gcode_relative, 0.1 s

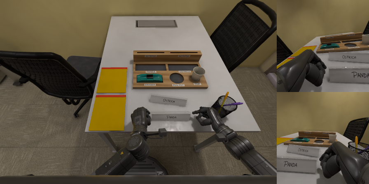R 358 -293 42, 46 56 -69, 88 -24 40, 0, tips 21 44 81, 17 48 125, 6 43 75, -10 40 67, -22 38 60. L 357 -53 45, 48 -39 -78, -86 -36 -35, 0, tips 21 -44 80, 18 -48 125, 6 -44 74, -10 -40 66, -22 -38 59. Base. Head 0 54. Camera 70 -2 657, 57 0 -82, 0 -100 0

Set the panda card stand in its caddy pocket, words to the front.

T1 G91 G1 X0.1 Y1.7 Z-4.8
T2 G91 G1 X0.1 Y-1.6 Z-4.8
